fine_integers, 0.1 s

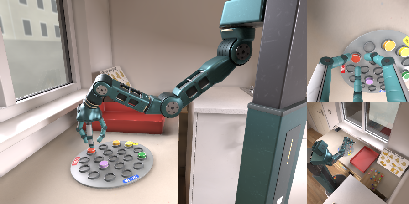R 323 531 876, 0 0 -100, -81 -59 0, 37, tips 0 -27 153, 23 13 152, -23 13 153. Base. Camera -394 735 1239, 79 -55 -27, -58 -82 -1
32280,53071,87649,27981,-14269,10,3708,0,-2727,15263,2325,1342,15237,-2288,1321,15259,0,0,0

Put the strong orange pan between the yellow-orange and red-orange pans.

34104,49948,90329,27476,-15257,-3,3706,0,-2740,15262,2363,1391,15234,-2287,1347,15254,5,0,-4
